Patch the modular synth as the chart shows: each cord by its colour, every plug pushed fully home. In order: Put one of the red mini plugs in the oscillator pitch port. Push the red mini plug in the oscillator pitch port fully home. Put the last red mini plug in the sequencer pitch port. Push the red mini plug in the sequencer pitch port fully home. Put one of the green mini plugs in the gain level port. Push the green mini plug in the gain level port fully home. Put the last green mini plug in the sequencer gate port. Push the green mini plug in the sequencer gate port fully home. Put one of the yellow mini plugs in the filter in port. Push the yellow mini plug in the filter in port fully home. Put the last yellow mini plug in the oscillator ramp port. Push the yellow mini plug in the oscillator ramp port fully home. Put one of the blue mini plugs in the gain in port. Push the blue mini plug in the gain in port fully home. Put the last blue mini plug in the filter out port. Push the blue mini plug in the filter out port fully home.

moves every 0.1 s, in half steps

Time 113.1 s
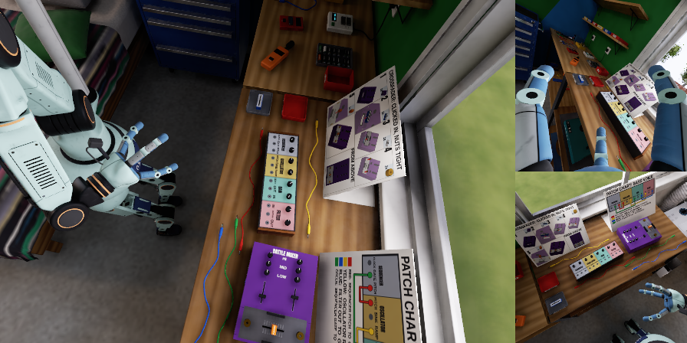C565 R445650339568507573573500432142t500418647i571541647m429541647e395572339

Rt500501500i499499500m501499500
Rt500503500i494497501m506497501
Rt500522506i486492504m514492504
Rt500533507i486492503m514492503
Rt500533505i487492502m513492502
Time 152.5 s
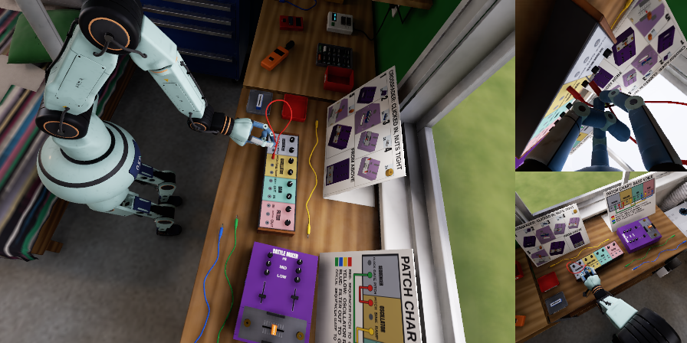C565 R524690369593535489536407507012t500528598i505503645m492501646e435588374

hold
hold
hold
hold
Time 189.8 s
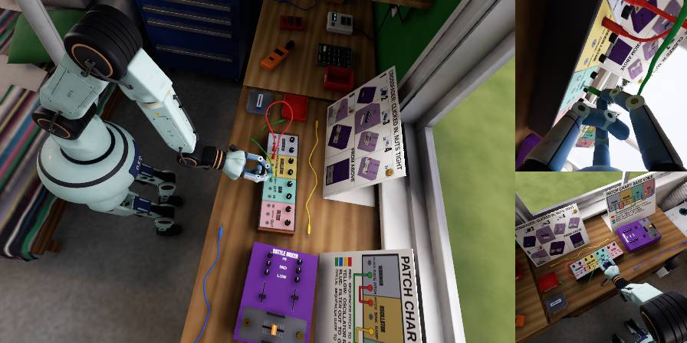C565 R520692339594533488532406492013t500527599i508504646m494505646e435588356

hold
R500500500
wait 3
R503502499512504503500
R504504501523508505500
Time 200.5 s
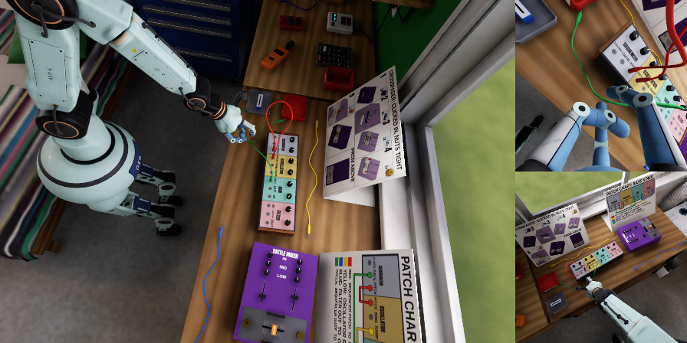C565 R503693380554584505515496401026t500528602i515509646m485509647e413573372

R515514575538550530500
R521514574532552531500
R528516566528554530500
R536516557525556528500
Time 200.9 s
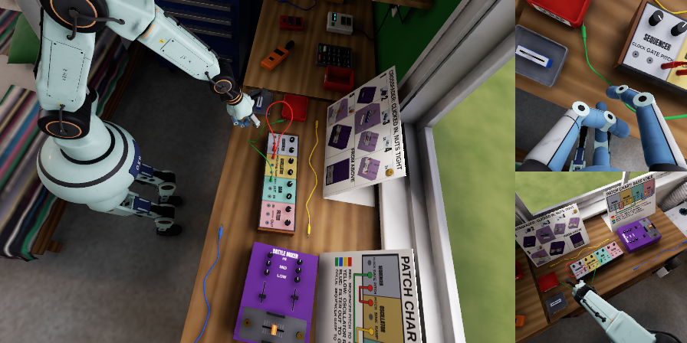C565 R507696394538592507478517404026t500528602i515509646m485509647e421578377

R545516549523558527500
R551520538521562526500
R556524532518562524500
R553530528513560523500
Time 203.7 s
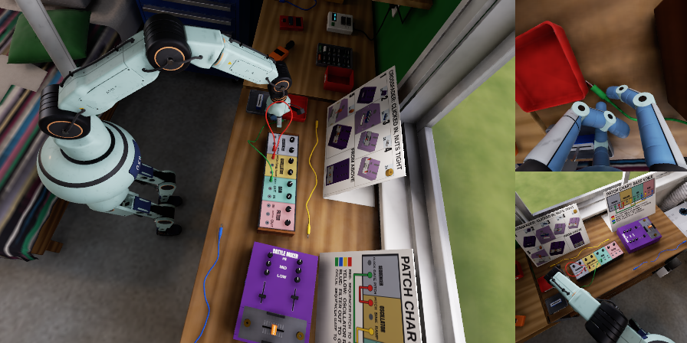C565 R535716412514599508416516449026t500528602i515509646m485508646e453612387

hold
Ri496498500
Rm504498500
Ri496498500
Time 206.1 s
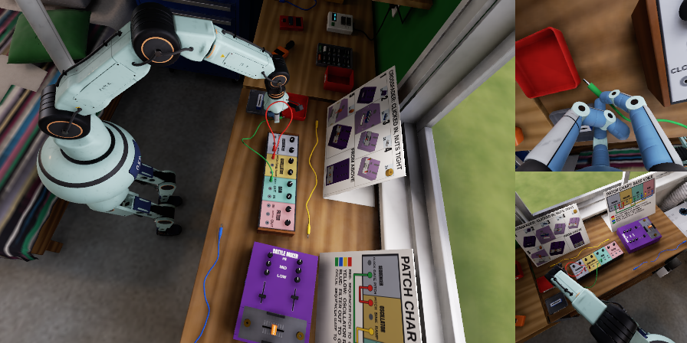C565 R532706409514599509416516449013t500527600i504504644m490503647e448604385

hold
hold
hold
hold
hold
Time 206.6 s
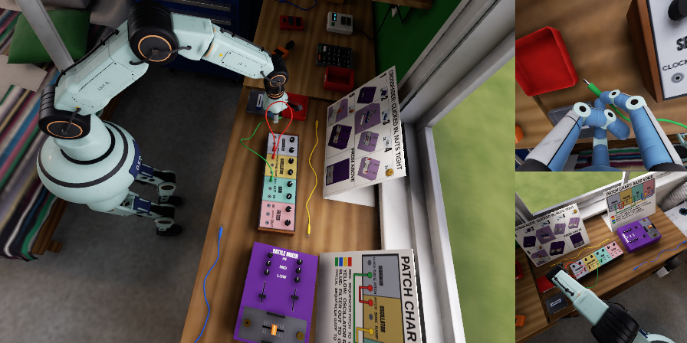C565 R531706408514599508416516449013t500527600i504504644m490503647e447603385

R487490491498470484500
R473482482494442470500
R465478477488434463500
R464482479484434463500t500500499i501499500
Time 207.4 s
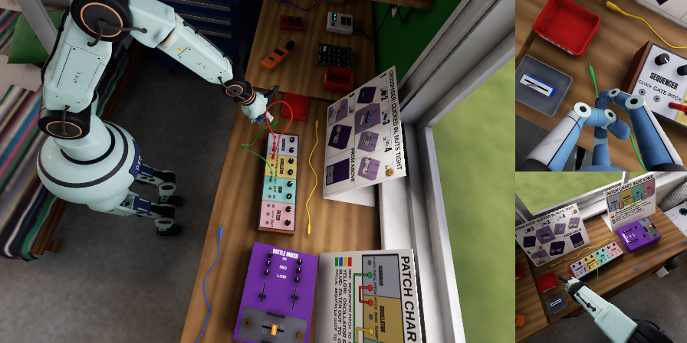C565 R521699400550586512491519402012t500528600i506503645m492504646e429583379

R480488487475460472500t500499499
R490492489482478483500t500499499
R495496489483486489500t500500498
R494496491483488489500t500500499
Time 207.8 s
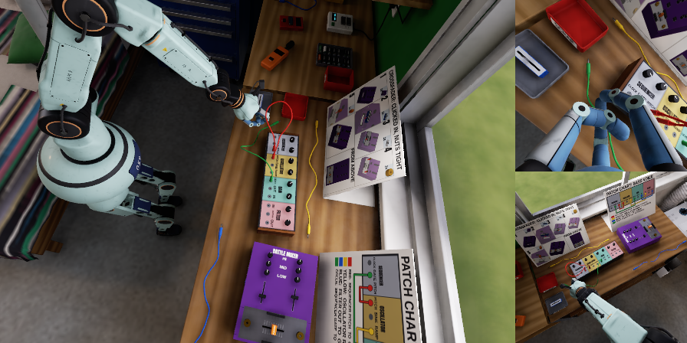C565 R518696397561578512515503401012t500527599i506503645m493504646e425580378

R493496493486486488500
R491494492486484488500t500500501
R488490485474476481500
R485486478459466471500t500501502
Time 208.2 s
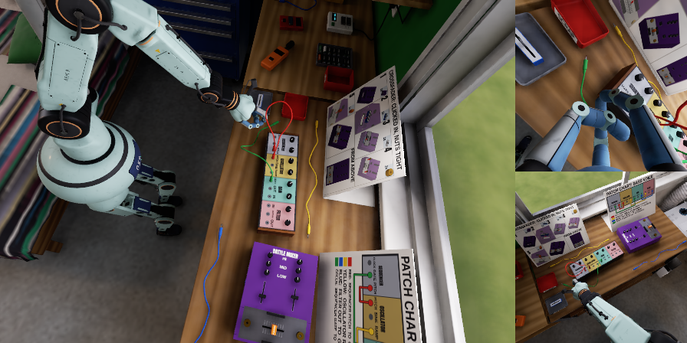C565 R516694394568573510528486405012t500527599i506503645m493504646e422579377

R486486474450464467500t500501501
R490486472445466467500t500500498
R495486471443470470500t500499499
R500488471440472470500t500499499
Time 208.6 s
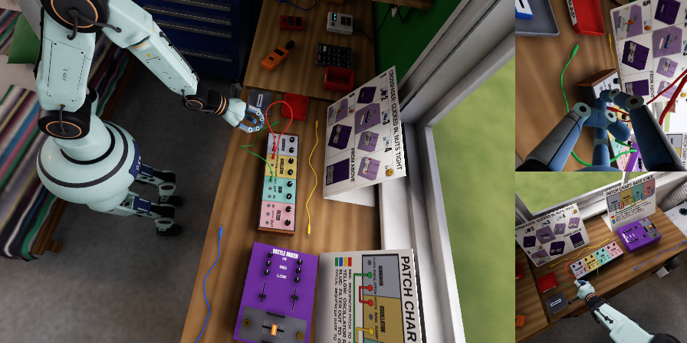C565 R514691389581559504541449425012t500527598i506503645m493504646e422578377

R504490472438476471500t500499499
R510492471437480473500
R515496474434482473500t500501500
R518498476433486475500t500501501
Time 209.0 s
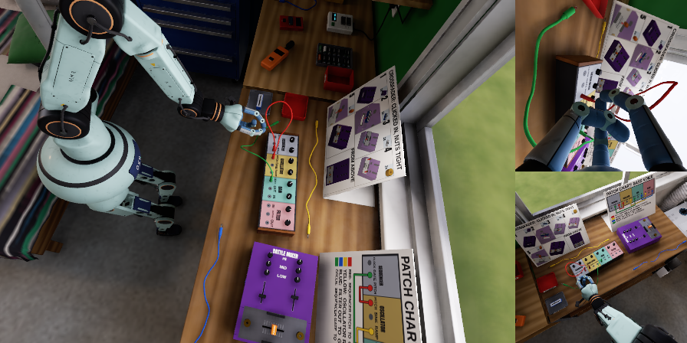C565 R516688382591541495537414466011t500526597i506503645m493504646e428583378

R526504479444490480500t500501502
R533510483455494485500
R535512487473498490500
R533514493491500496500t500499499
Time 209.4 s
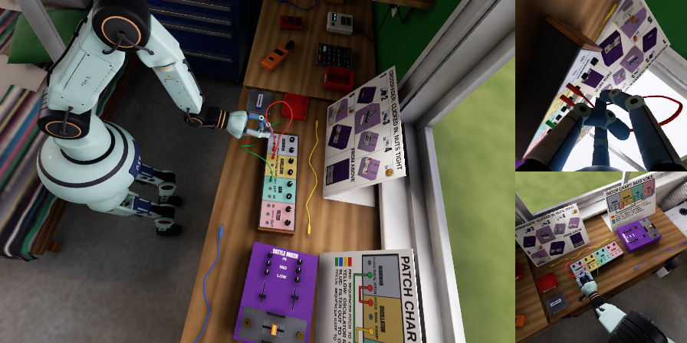C565 R523689377596524489525403506012t500528599i506503645m493504646e438591379

R521510497
R507504500t500499499
Rt500500499
R500500500
hold
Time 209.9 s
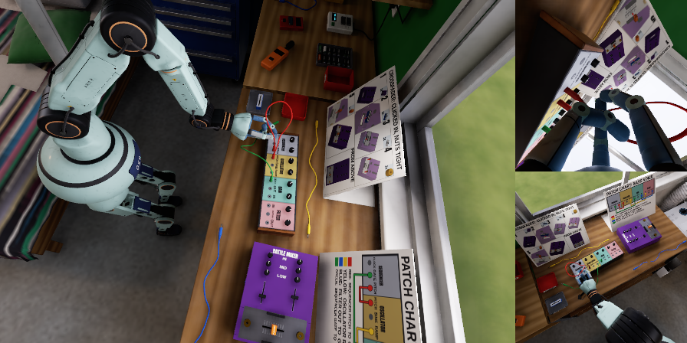C565 R526691377596524488525403506011t500527598i506503645m493504646e439593379

Rt500500501
Rt500501502
Rt500501502
hold
Rt500499499
Rt500499499i504503501m497503500
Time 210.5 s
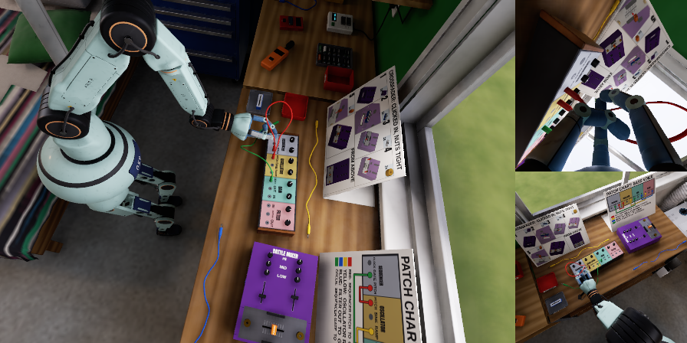C565 R526691377596524488525403506012t500528599i506503645m493504646e439593379

Rt500499499i503503500
Rt500500499i503503500m497502500
Ri504502500m496502500
Ri505503501m495502500
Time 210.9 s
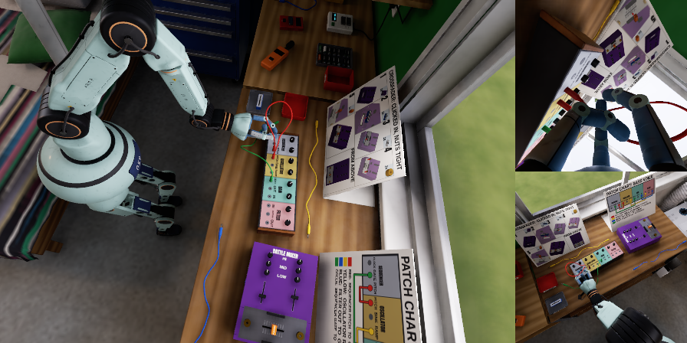C565 R526691377596524488525403506017t500527598i509506645m490506646e439593379

Rt500500501i506503501
Rt500500502i504502501
Rt500501502
hold
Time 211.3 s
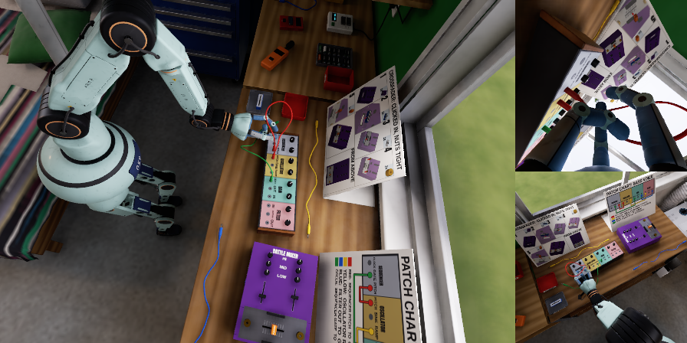C565 R526691377596524488525403506024t500527600i515508646m485508646e439593379

Rt500500498
Rt500499499
Rt500499499
Rt500499499
hold
R484498502t500501500
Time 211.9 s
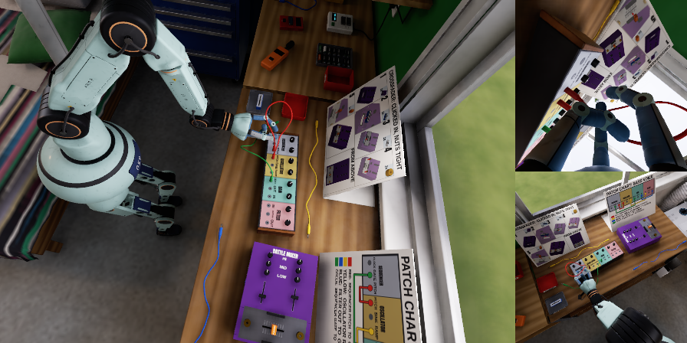C565 R525691377596524488525403506024t500527597i515508646m485508646e439593379

R466494504t500501501
R460492507518504505500t500501501
R463494509541508510500t500500502
R468496512557514516500t500500502
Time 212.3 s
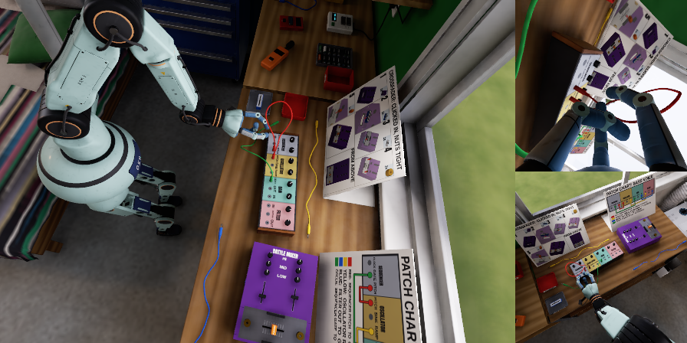C565 R517690378594531490530406485025t500528599i515508646m485508646e434588379

R474498514563516520500t500501503
R480500520568520521500
R485504523565522521500t500500502
R491506528564524523500t500500501
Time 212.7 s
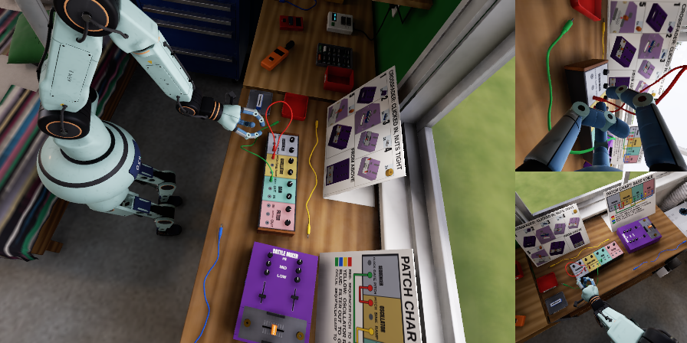C565 R513691383587549496536430438025t500528602i515508646m485508646e425581378

R496506528564528523500
R499506528561530523500
R499508528560532525500
R501512527557534526500
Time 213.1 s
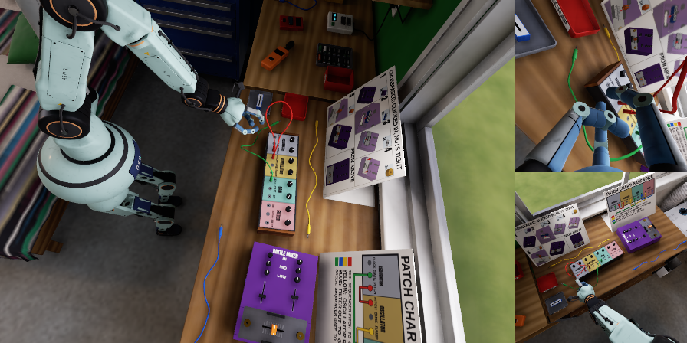C565 R512693390577564503526473407025t500529602i515509646m485508646e421578377

R506512528556538527500
R507514526554540531500
R507514526551542531500
R508514524547544531500
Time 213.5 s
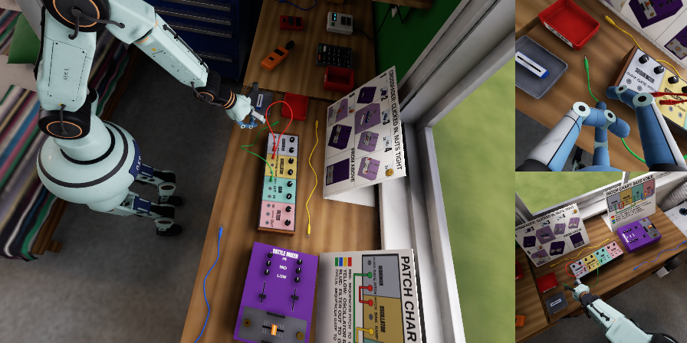C565 R513696396563577509496515401025t500528603i515509646m485508646e422579378

R510516525546546532500
R511516524541544532500
R511514519533540529500
R512514518529542529500
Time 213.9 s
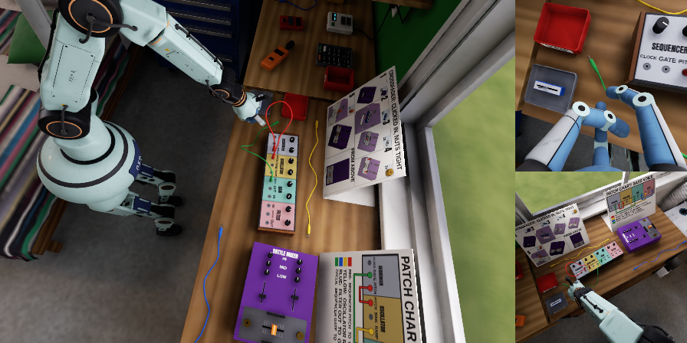C565 R515700401548587515459537417025t500529602i515508646m485508646e426582378

R512516518528546530500
R513520516529548533500
R516522515526548534500
R518528517518536527500
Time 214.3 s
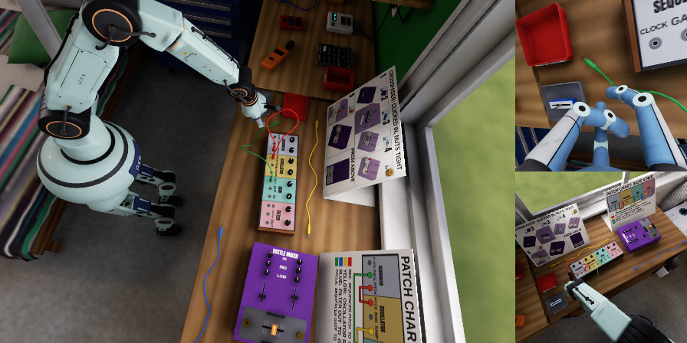C565 R518705405532593519425537445025t500528603i515508646m485508646e433587379

R520534518508516513500
R516528513502504501500
R508514505
hold
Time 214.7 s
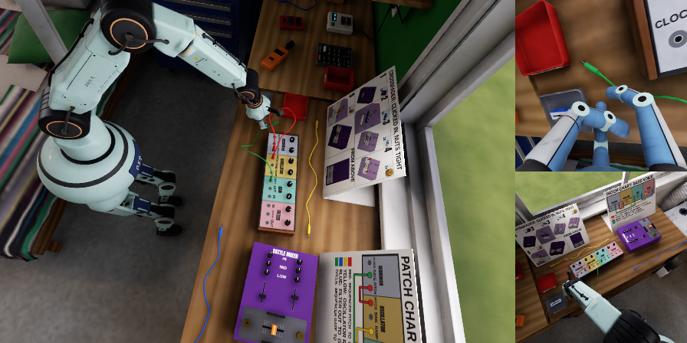C565 R520710407530593519422536449025t500529602i515508646m485508646e439592381

hold
hold
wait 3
R517502499500502500500
R533506500500504500500
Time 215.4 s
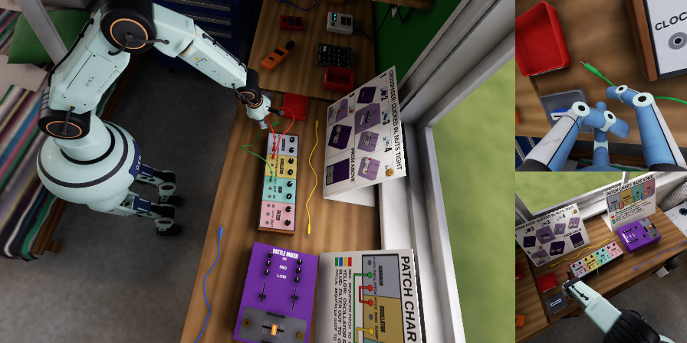C565 R521710407530593519422536449025t500529602i515508646m485508646e439593381

R539508499500506500500
R533510500500506500500
R525512502
R519514503
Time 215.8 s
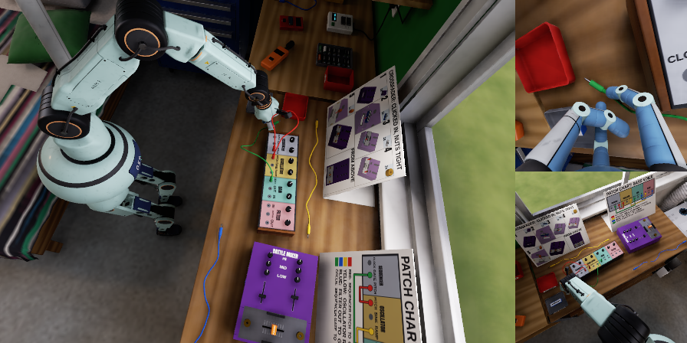C565 R529712407530594518420535452025t500528603i515508646m485508646e444598382

R512514503
R508514503
R503508502
hold
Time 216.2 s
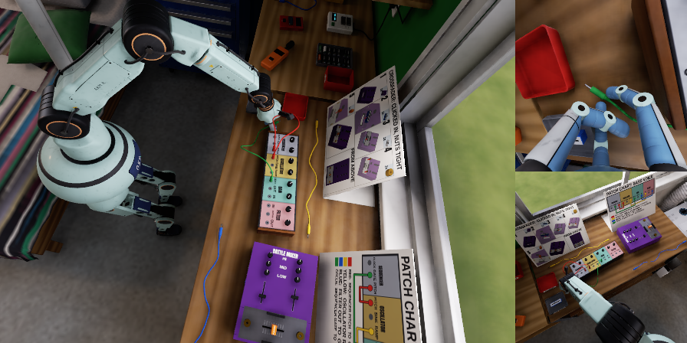C565 R531715408531593518420536452025t500528603i515508646m485508646e446601382

hold
hold
hold
Ri496498500m504498500
hold
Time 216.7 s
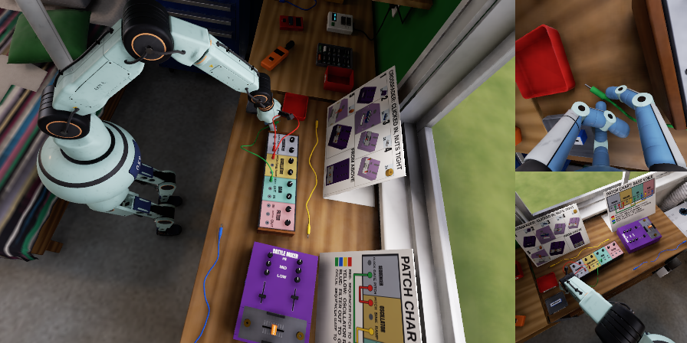C565 R531715408531593518420536452025t500529602i514508647m486508646e446601382

Ri496498500
Ri495497499m505498499
Ri495497499m505497499
Ri494497498m505497499
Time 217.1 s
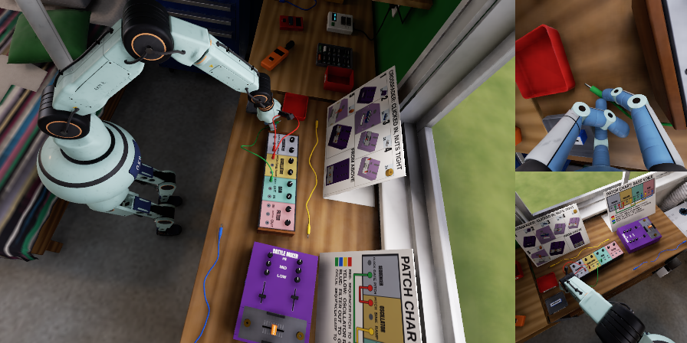C565 R531715408531593518420536452016t500528603i508505646m492505646e446601382

Rt500500499i494497497m505497498
Rt500500498i493496497m506497498
Rt500499499i493497496m507498497
Ri492497496m508499497
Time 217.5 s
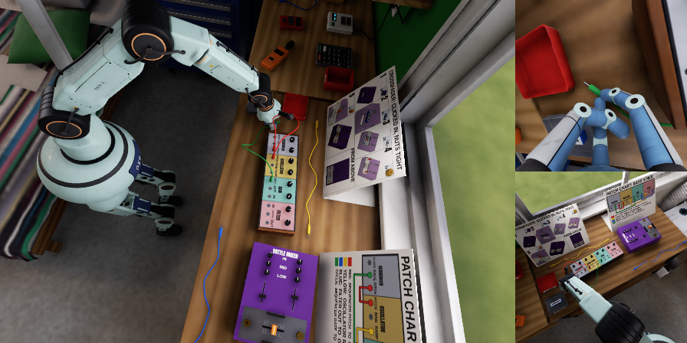C565 R531715408531593518420536452013t500528601i507502646m492502646e446601382

Rt500499499i491498495m510500495
Ri490500495m511501495
Rt500500498i489501495
R500492500
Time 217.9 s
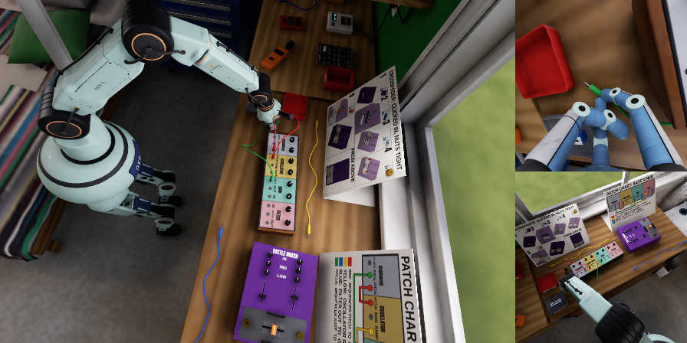C565 R531715408531593518420536452013t500527600i507503646m492503646e446601382

R499484502
R496476502
R489472502
R480464506
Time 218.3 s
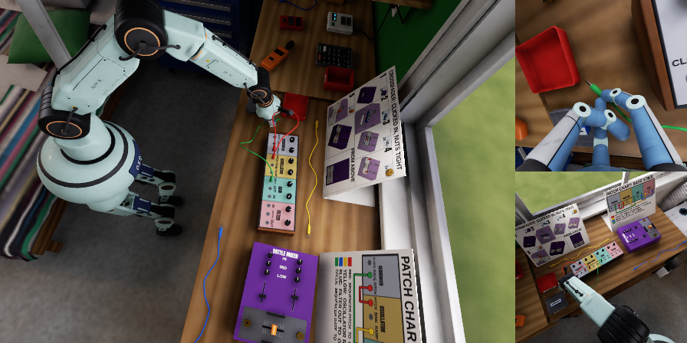C565 R529709408531593518420536452013t500527599i507504646m492504646e443598382

R474464507
R482476505
hold
R500500500
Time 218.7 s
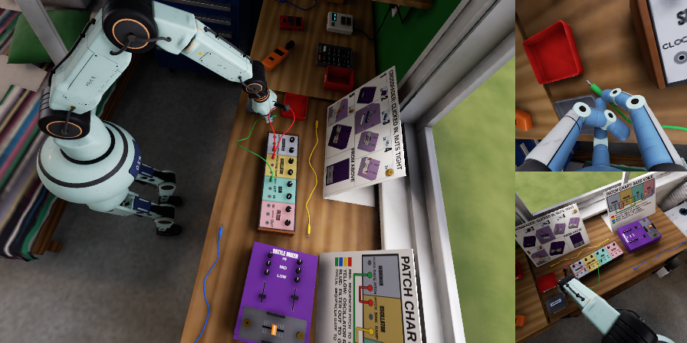C565 R526705409531593518420536452013t500528599i507504646m492504646e439593382

hold
hold
hold
R483494503500494500500
R468488505500488500500
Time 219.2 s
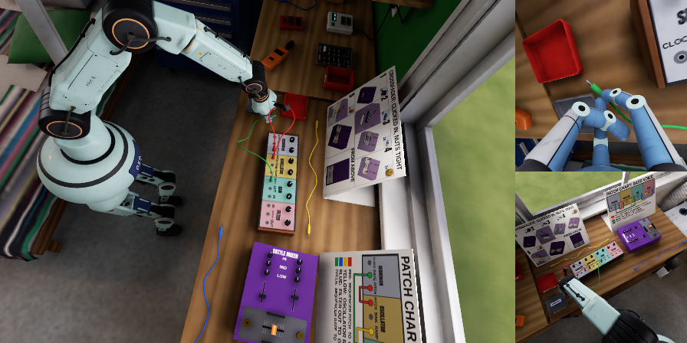C565 R525705409531593518420536451013t500528599i507504646m492504646e438592382

R461482508500486500500
R460484507502486501500
R460484507502484501500
R460482507500484500500
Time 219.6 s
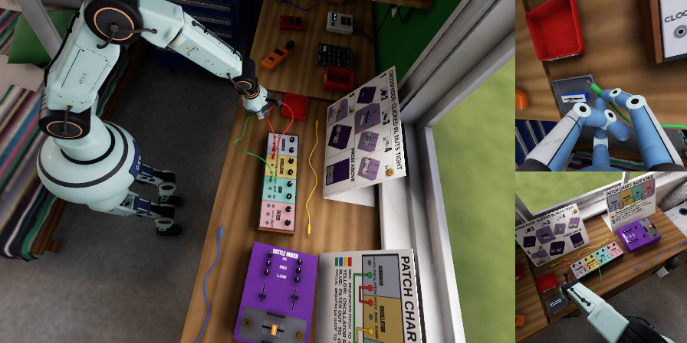C565 R517701411529593522426536443013t500527599i507505646m492504646e433587381

R457482508499482502500
R458482506499484502500
R473490504500490500500
hold
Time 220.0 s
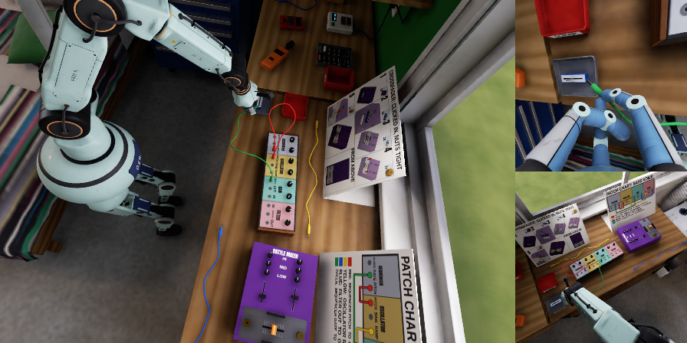C565 R507697412526593525434536434013t500528599i507505646m492504646e427582380

R500500500
hold
hold
hold
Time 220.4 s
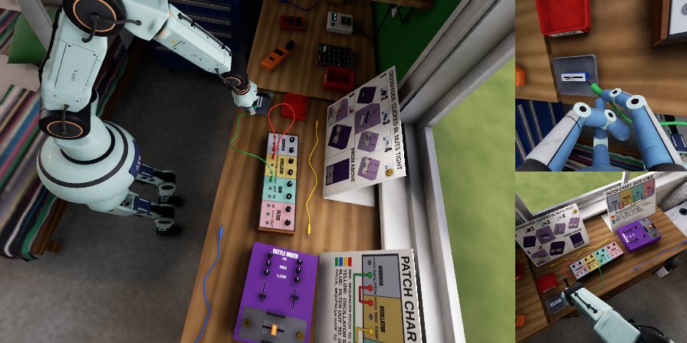C565 R507697412526593525434536434013t500527599i507505646m492504646e427582380

R490498512489472495500
R479494522477446487500
R474492526473436482500
R474492526473436482500
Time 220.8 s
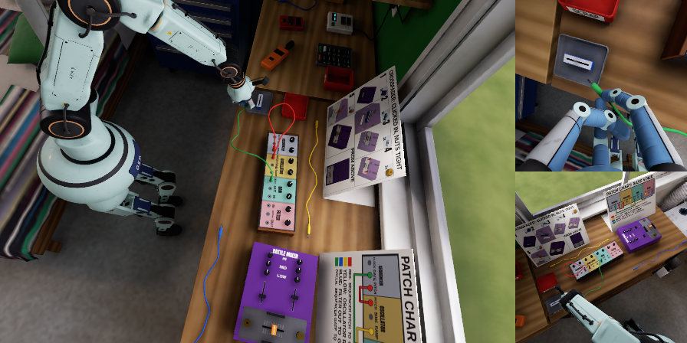C565 R503696417526594520468528409013t500528599i507505646m492504646e424581382

R474492526473436482500
R469492525473434482500
R466490519473434482500
R468490508474436481500
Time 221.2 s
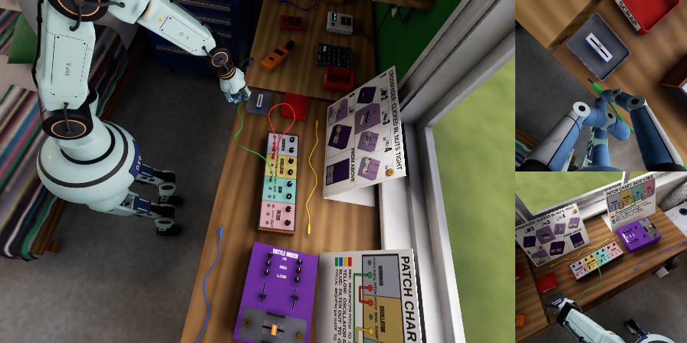C565 R496694421531594515519509402013t500527599i507505646m492504646e419578384

R480490482473438480500
R494492458471438479500
R509494446473440475500
R518494440474440474500
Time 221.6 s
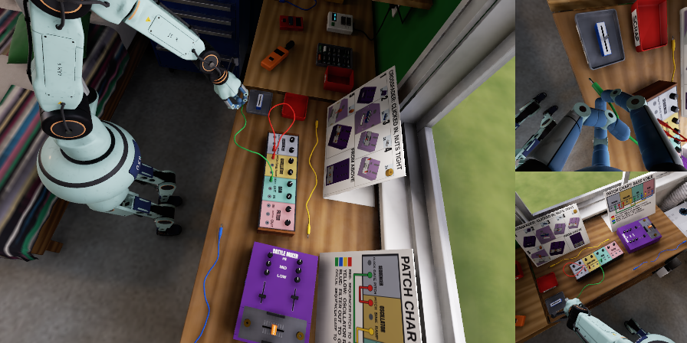C565 R496692412542590513561482423013t500528599i507505646m492503646e414574381

R523492439475444469500
R526492438476448467500
R526492443479458470500
R525492447484472470500
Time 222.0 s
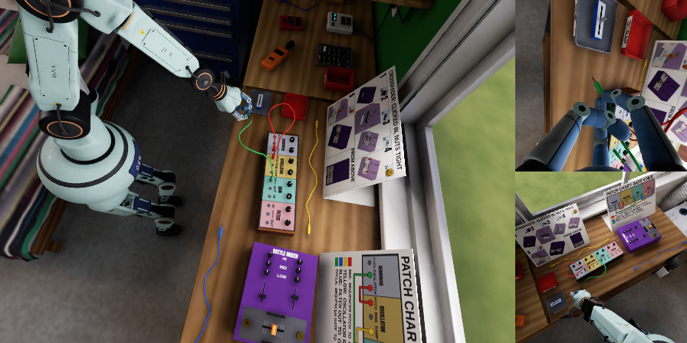C565 R502691399557580517576456453014t500528599i506506646m492503646e412573376

R525492452484480470500
R527492451479482467500
R532494444471484460500
R538496439461490453500
